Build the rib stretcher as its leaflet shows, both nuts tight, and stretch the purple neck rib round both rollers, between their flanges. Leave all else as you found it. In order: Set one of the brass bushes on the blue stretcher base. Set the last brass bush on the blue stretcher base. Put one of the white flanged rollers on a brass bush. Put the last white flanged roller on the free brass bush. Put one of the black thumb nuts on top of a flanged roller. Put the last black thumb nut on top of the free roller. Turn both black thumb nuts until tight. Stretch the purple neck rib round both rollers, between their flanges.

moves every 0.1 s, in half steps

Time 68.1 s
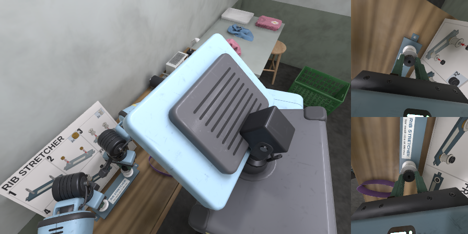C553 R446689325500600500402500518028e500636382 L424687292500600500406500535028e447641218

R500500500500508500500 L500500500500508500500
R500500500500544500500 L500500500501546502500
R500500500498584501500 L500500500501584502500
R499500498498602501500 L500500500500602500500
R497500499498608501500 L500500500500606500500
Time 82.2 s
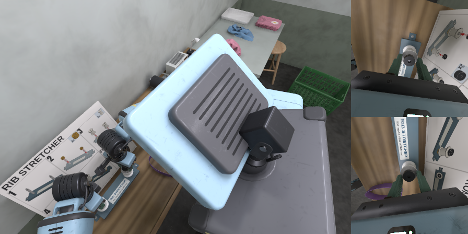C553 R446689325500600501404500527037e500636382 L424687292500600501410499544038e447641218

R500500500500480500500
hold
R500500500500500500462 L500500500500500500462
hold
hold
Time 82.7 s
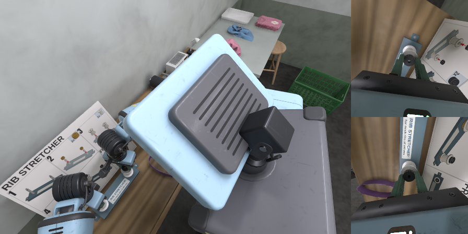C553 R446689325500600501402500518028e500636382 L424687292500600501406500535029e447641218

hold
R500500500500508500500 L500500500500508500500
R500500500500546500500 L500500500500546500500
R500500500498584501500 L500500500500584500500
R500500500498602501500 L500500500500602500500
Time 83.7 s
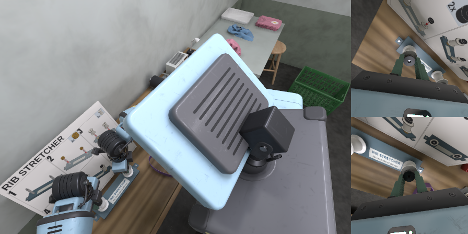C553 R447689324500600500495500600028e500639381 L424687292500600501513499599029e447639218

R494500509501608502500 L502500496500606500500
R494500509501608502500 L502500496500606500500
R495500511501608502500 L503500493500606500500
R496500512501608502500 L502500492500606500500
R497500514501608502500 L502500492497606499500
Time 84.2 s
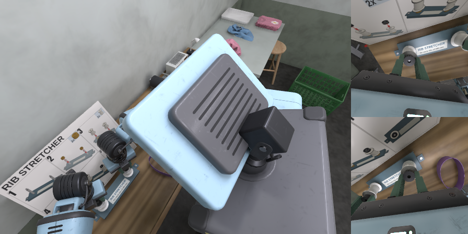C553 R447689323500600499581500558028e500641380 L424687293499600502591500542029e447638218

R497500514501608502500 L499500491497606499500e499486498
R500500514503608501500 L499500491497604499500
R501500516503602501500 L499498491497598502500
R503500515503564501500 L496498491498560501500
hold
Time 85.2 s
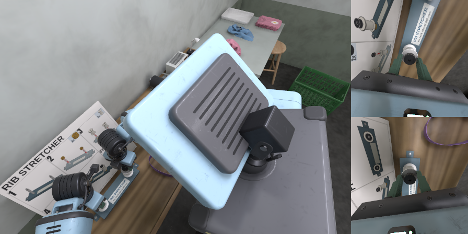C553 R447689325500600500596500473037e500644380 L424687292500600501590500457038e447636217

L500500500
R497500499500492500500 L498502501500492500500
R498500501500456500500 L498500501500456500500
R500500500502416499500 L500500500500416500500
R500498500502398499500 L502500499500398500500
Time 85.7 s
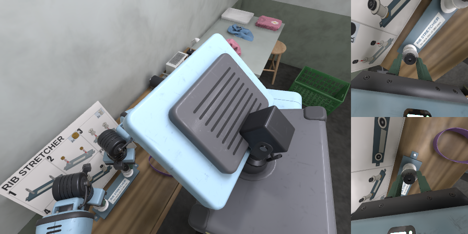C553 R446689325500600500599500516037e500643380 L424687292500600501600500498038e447637218

R500500500500394500500 L500500500499394498500
R500500500500394500500 L500500500499394498500
R500500500500394500500 L501500502500394500500e500500500
R500500500500394500500 L500500500500394500500
R500500500502396499500 L500500500500396500500
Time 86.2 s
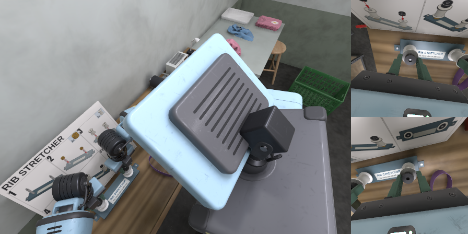C553 R446689325500600500539500592038e500640381 L424687292500600501555499584038e447638218

R500500500502394499500 L500500500500394500500
R500498500500394500500 L500500500500394500500
R500498500500396500500 L500500500499394498500
R500500500500394500500 L500500500499394498500
R500500500500394500500 L500500500500396500500e500500500
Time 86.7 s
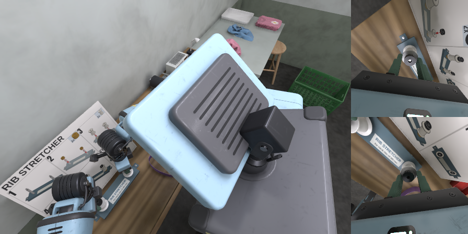C553 R447689325500600500443500582037e500637382 L424687292500600501458499591038e447640218

R498500501500394500500 L500500500500394500500
R500500500502396499500 L500500500500394500500
R500500500502402499500 L500502500499402498500
R500500500500438500500 L500500500499438498500
hold
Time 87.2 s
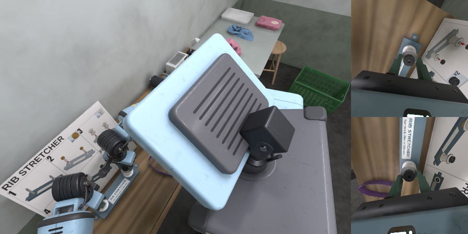C553 R446689325500600500402500519037e500636382 L424687292500600501406500535038e447641218

R500500500500498500500
R500500500500500500462 L500500500500500500462
hold
hold
hold
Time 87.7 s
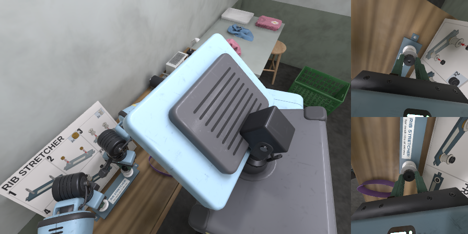C553 R446689325500600500402500518028e500636382 L424687292500600501406500535029e447641218

R500500500500508500500 L500500500500508500500
R500500500500544500500 L500500500500546500500
R500500500498584501500 L500500500501586502500
R500500500498602501500 L500500500501602502500
R498500501498608501500 L500500500500606500500
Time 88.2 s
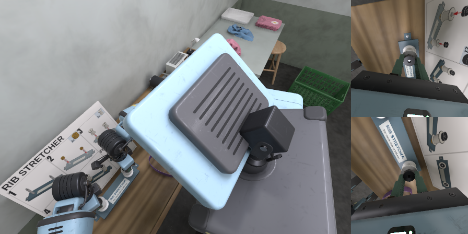C553 R447689325500600500432500573027e500637382 L424687292500600500446500584028e447641218

R497500502499608503500 L502500499500606500500e499490496
R495500503501606502500 L502498499501604502500
R493500505501606502500 L503498498500606500500
R495500506499606503500 L502498496500606500500
R494500509499608503500 L502498496502606499500
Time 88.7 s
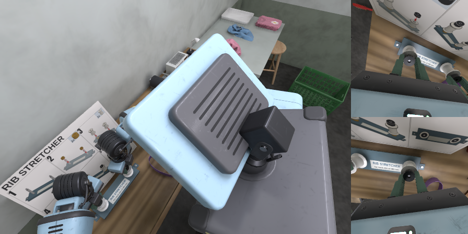C553 R447689324500600500525500597027e500639381 L424687292499600501542500591028e447639219

R494500509501608502500 L502498496500604500500
R495500511501608502500 L503498493499604498500e499488496
R496500512501608502500 L502498492499604498500
R497500514501608502500 L502498492499606498500
R497500514501608502500 L499498491497606499500
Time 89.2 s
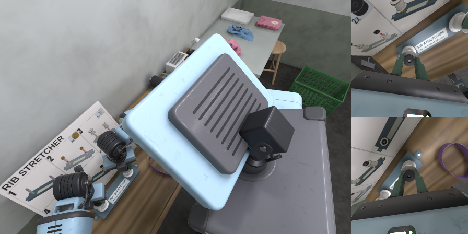C553 R446689323500600499595500531027e500642380 L424687293500600502599500513028e447637218

R499500516503608501500 L499498491498606501500
R501500516503600501500 L497498492498600501500
R503500515503564501500 L498498497498564501500
L500498500498524501500
hold
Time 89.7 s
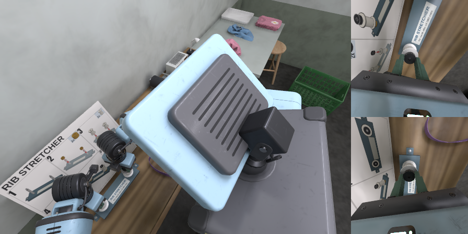C553 R446689323499600499597500475027e500644379 L424687291500600501591500459028e447637217

L502498503500506500500
R506500515503506498500 L502498503500508500500
R506500515503516498500 L502498503500518500500
R506500515502524499500 L502498503500528500500
R506500515502520499500 L502498503500522500500
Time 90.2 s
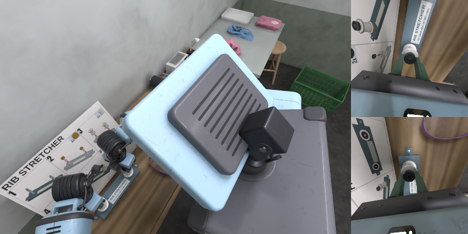C553 R446689323499600498594500466028e500644380 L424687291500600501586500449029e447637218

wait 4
L502498503
L503496505
hold
hold
R505500514503506498512 L505496504500504500511
hold
hold
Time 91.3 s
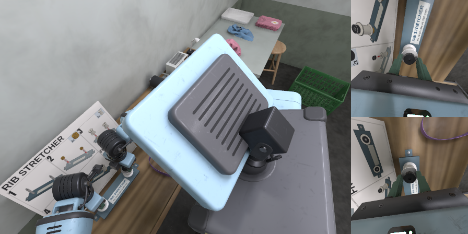C553 R446689325500600499593500463040e501644380 L425687292500600501585501448040e447636218

hold
R501488497
R501460497
R512446499503492501496 L500488500
R534458501506474501500 L500464500
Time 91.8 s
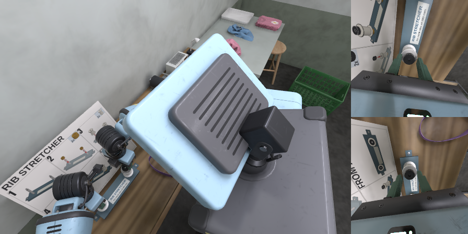C553 R447682325500600501594501465036e500641381 L425686292500600501585500447040e447636218

R550476502508460502494e509472530 L507452507499492498497
R560490502509452503500e512462538 L521458524496478498500e494474526
R566496503509450503494e515468539 L536472541493464500500
R567498505509448503500e513472530 L548486552490454500495
R567500502510446500494e513468525 L554498557491448497489
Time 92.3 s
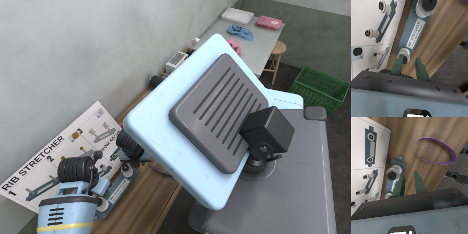C553 R464678326494599508599505509024e503633390 L432677300501600496595498470032e445631227

R566500501510448500500e511476524 L555500559491446497500
R566500501511448502495 L555500559491446497495
R567498502511448502500 L555498559491446497500e502478567
R564496502509448503496 L555496559492444498495e506472569
R566500501509448503500e510472515 L555500559490444500500e509488566
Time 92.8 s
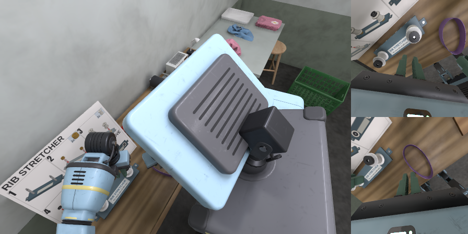C553 R482678327485598513582505557008e506628396 L447676316508599489597495522016e445628245

R562504501511448502492e508460512 L555500559491446497495e512498567
R554508501510448500500e506476505 L555500559491446497500
R543524502508456502500e505500507 L554498560492446498497
R531550506506474501500 L555500562492446498500
R515562507503488501500 L553504556491446497495
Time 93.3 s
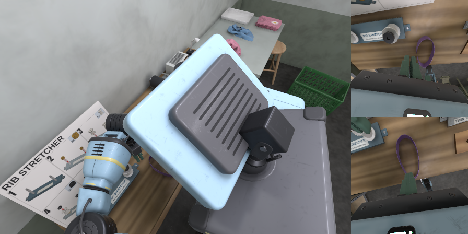C553 R496684328477596513552500586000e508625398 L463676333517598487574497568005e450628263

R502562506 L549512549491446497500
R496546505 L539528536493458497500
R497522502 L532552522497478499500
L522564511
L514558503
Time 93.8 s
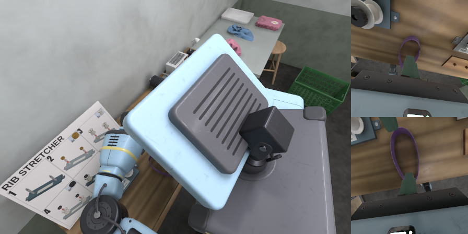C553 R496694329477596513550500587000e509632399 L473686342522597487550500587000e454633272

L506540498
L502518499
hold
L500500500
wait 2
L499500498
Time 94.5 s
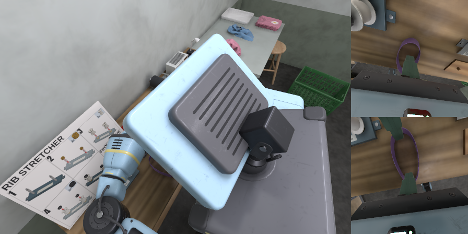C553 R496694329477596513550500587000e509632399 L474692342522597488550500587000e454636272

L498502497
hold
hold
hold
R496516501500498500500 L499516498500498500500
R492530503499496498500 L496532498
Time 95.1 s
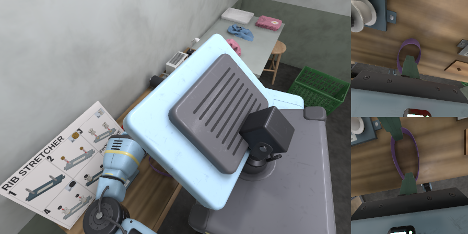C553 R496695329477596513549500587000e509632399 L474693341522597488550500587000e454637271

R493534505 L496534498499498498500
R497530502 L499528498
R498528501e499510496 L502528499
R500526500 L500528500
R500526500 L500526500
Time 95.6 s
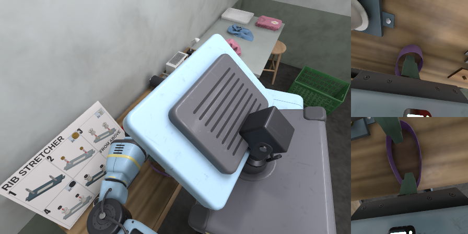C553 R495703329477597512549500587000e509637399 L473702341523597487549500587000e455642271

R501524502 L500522500
R500516500 L500514500
hold
hold
L500500500
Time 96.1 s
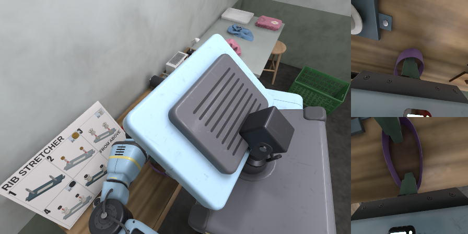C553 R495707329478597512549500587000e510639399 L473705341523597487549500587000e455643271

R502500499502500499519 L498500501501500502519
R505500497499500496500 L493500505505500507500
R510500493494500492530 L487500506506500513535
R514500493492500488500 L487502506507500514500
R514500493494500487518 L487500509507500514520
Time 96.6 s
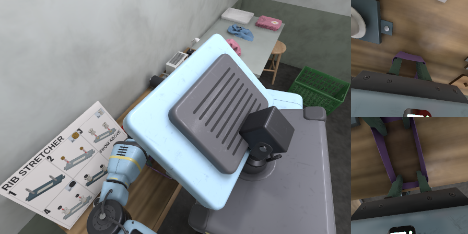C553 R497707328484598509548500587044e510640399 L471705342514599492549500587044e454642270

R513496494495500489500 L488496508508500512500
R511486495494500492500 L489486505507500510500
R508466494 L491466504503498508500
R507448495 L493446505501498504500
R507434495e494454499 L497434502501500502500
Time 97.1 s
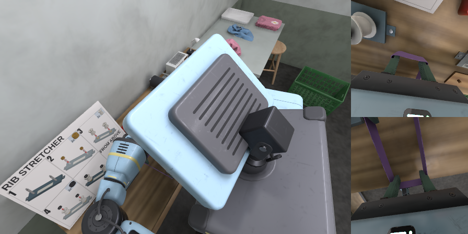C553 R499698327489599506549500587051e510637401 L469697343507600496548500587050e453637270

R504428495499498498500 L492428498501498502500
R495432496499488498500 L479434490501488502500
R486446500500476500500 L465448478501476502500
R474462501500462500500 L451462464501462502500
R465478502501454497500 L441478453500452500500
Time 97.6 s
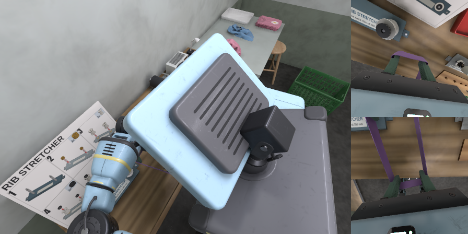C553 R495684327488599504528500596051e511626402 L461683337507600499528499596050e450629263

R459490504501450497500 L438490448500450500500
R456496506500448500500 L439496447498448501500
R452500509500448500500 L444498447498448501500
R451500510500448500500e505496507 L447500444499448503500
R447500508500448500500e501496502 L450502445499448503500
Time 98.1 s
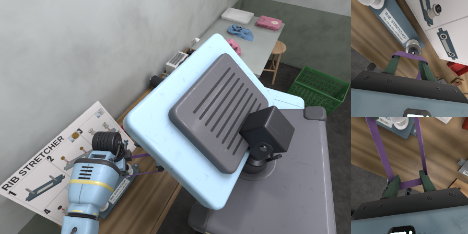C553 R481683328488599498480500598051e512626404 L447682323506600502481499598050e446629247

R442500508500448500500e498500497 L452500445498448501500
R441502507500448500500 L455500446500448500500
R440502508501448502500 L458502446500448500500
R436500505501448502500 L459502448498448501500
R433500505502450499500 L462502448498448501500e501492453
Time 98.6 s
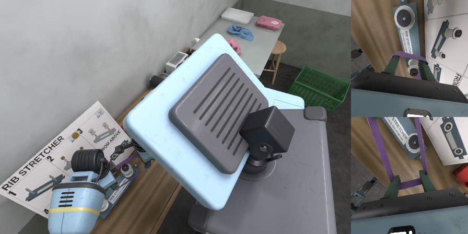C553 R464683329491599492436500577051e510626401 L436682309505600505437499578050e445629232

R433502505502452499500 L467502452498450501500
R436502503501454502500 L471502454497452499500
R448502502501462502500 L477502463497460499500
R461502503503472501500 L483502473498472501500
R479500505502484499500 L490500485498486501500
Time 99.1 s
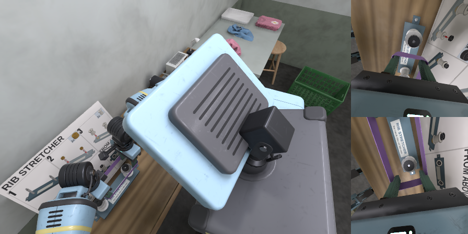C553 R450683328494599489414500551051e505628393 L430682301503600506414499552050e445628223

R493500505
hold
hold
R502518506501500502500 L498502494496498501500
R500536507498500504500 L498504494
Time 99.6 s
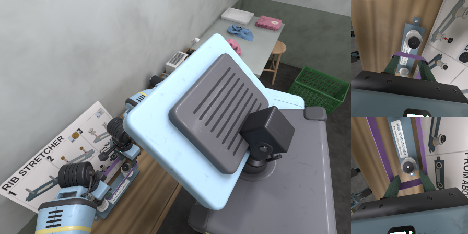C553 R449685328493599488413500550051e505629393 L430682300503600505414500550050e445628223

R500542507497502502500 L498504497495500503500
R502542506497502502500 L498504497495500503500
R502542506497500502500 L497502495494500502500
R501542504497500502500 L495502493
R497536499 L494502487497500502500
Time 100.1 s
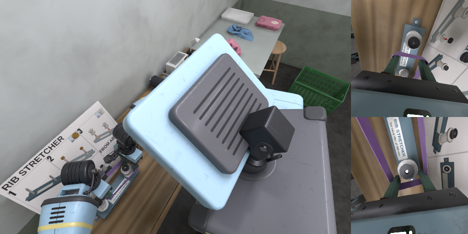C553 R449696328490598483413500550051e506636395 L430683301501600502414500551050e445628224

R493528493500500500500 L488502479497498502500
R487518485 L482500471
R485510479504500499500 L481498465
R485506479506502498500 L479498463
R485506479 L479498463
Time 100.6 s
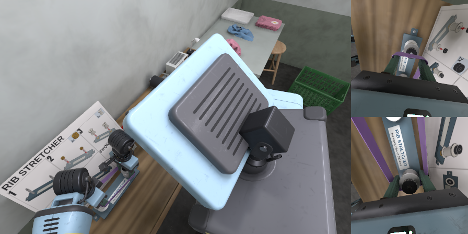C553 R445698321490598484413500550050e503637389 L426683294500600501414500550050e446628219

R486506476505500497500 L478498464
R486506476505500497490 L478500464
R485504479 L480504468
R487504482503500501490 L483508473
R494504487503500501490 L489514481500500500500
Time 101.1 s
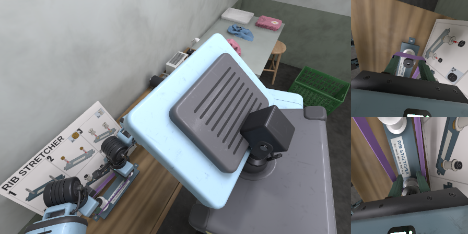C553 R442698316492599486413500550029e499637381 L422684288500600502414499550050e447628214

R497504495502500499490 L494520487502500499503
R499498498500500500490 L496524491
R500492500498500501490 L495524493502500499500
R501476502498500501491 L497526492
R503460505498500501492 L497526492
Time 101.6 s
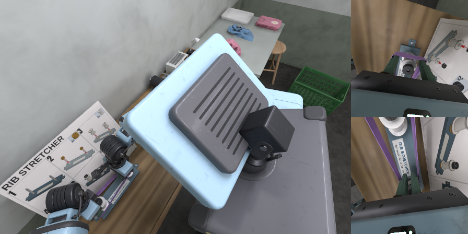C553 R442695316492599486413500550005e499636381 L422691287502600504414499550052e448632212

R505450507497500502490 L497524492
R504448509495500503500e509470523 L497522492
R506452513 L498522497
R511454519497500502500 L501520502
R524466535496500501500 L508514512496500501500
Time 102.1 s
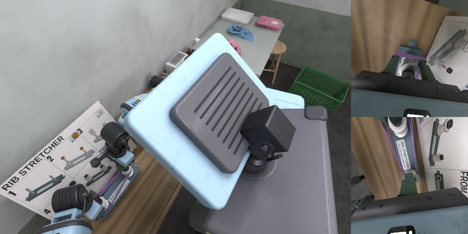C553 R444682320489598482413499550000e502629387 L423696288502600504414499550052e448634213

R533472555496500501500 L515506526
R539476568496500501500 L522502536496500501500e491492536
R541476569497500502500 L523502537496498501500e492494537
R539480563497500502500 L523500537497500502500
R534482557497500502510 L521502534497500502490
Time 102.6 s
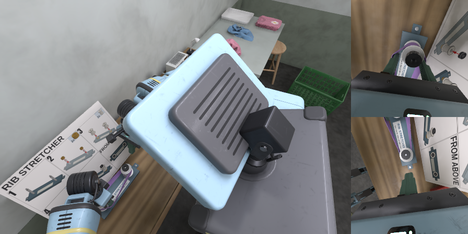C553 R455675338487597479414499550000e514627405 L429696298500600501414500550052e446634222

R526488541496500501508 L514502524498500501490
R514492524496500501513 L506500513500500500490
R509494516497500502500 L503500505500500500490
R507496514497500502507 L502500503500500500490
R509496516497500502500 L502500503500500500490
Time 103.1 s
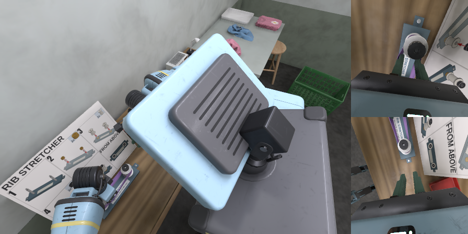C553 R458673345485596475414500550020e521628413 L430697301500600500413500550023e445634225

R509496513496498501500 L501500502500500500490
L500500500500500500490
R501500502500500500500 L500500500500500500491
L500500500500500500494
L500500500500500500492
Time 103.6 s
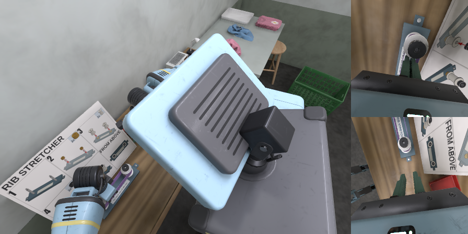C553 R459673346485595474413500550020e523628415 L430697301500600500413499550000e445634226

hold
hold
R519498492500500500512 L500478500
R539494483500500500531 L500452500
R555490477e516488513 L501436497
